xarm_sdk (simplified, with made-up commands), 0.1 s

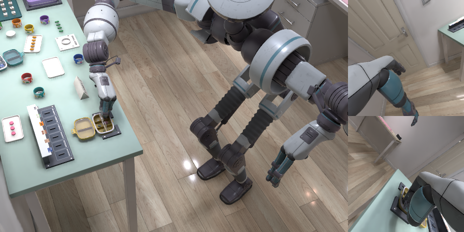R 642 -189 826, 32 17 -93, 19 95 23, 0, tips 30 54 100, 26 59 153, 8 54 93. L 421 511 1088, 0 0 -100, -100 0 0, 119, tips 21 14 152, 30 -130 154, 6 -130 154. Base. Camera 1146 823 2066, -44 -50 -74, -79 62 4
right.set_servo_cartesian([641.8, -188.8, 826.1, 165.9, 16.0, 164.8])
right.set_gripper_position(0)
right.move_thumb(29.5, 53.8, 100.0)
right.move_index(26.0, 59.4, 153.5)
right.move_middle(8.3, 54.1, 92.8)
left.set_servo_cartesian([420.5, 511.4, 1087.8, -180.0, 0.0, -90.0])
left.set_gripper_position(850)
left.move_thumb(21.4, 13.6, 151.9)
left.move_index(29.9, -129.6, 153.6)
left.move_middle(5.8, -130.1, 154.5)
base.move(0.0, 0.0, 0.0)

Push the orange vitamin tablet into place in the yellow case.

right.set_servo_cartesian([641.1, -192.8, 827.1, 165.9, 16.0, 164.8])
right.move_thumb(29.3, 55.0, 99.6)
right.move_index(25.8, 60.7, 153.6)
right.move_middle(8.3, 54.1, 92.7)
left.set_servo_cartesian([420.4, 511.4, 1087.9, -180.0, 0.0, -90.0])
base.move(-0.1, -0.1, 0.0)
